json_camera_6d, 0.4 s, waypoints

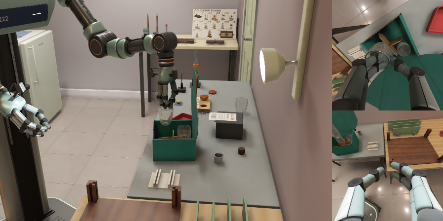R -368 52 1098, 78 61 12, -16 39 -90, 13, tips 0 -16 145, 12 15 146, -12 15 147. L 11 -22 1388, 7 96 26, 59 -25 77, 2, tips 0 10 145, 12 -9 146, -12 -8 146. Base. Camera 1521, -1 -92 -40
{"right": {"position": [-0.368, 0.052, 1.098], "rotation": [0.599, -0.689, -0.408, -0.163, 0.394, -0.904], "gripper": 0.013, "thumb": [0.000, -0.016, 0.145], "index": [0.012, 0.015, 0.146], "middle": [-0.012, 0.015, 0.147]}, "left": {"position": [0.011, -0.022, 1.388], "rotation": [-0.808, -0.103, 0.580, 0.585, -0.250, 0.771], "gripper": 0.002, "thumb": [0.000, 0.010, 0.145], "index": [0.012, -0.009, 0.146], "middle": [-0.012, -0.008, 0.146]}, "base": [0.000, 0.000, 0.000]}

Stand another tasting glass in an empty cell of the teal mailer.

{"right": {"position": [-0.368, 0.051, 1.098], "rotation": [0.598, -0.690, -0.408, -0.162, 0.395, -0.904], "gripper": 0.013, "thumb": [0.000, -0.015, 0.146], "index": [0.012, 0.015, 0.147], "middle": [-0.012, 0.015, 0.147]}, "left": {"position": [0.003, -0.006, 1.353], "rotation": [-0.715, -0.101, 0.692, 0.694, -0.225, 0.684], "gripper": 0.000, "thumb": [0.000, -0.004, 0.138], "index": [0.012, 0.002, 0.142], "middle": [-0.012, 0.003, 0.141]}, "base": [0.000, 0.000, 0.000]}
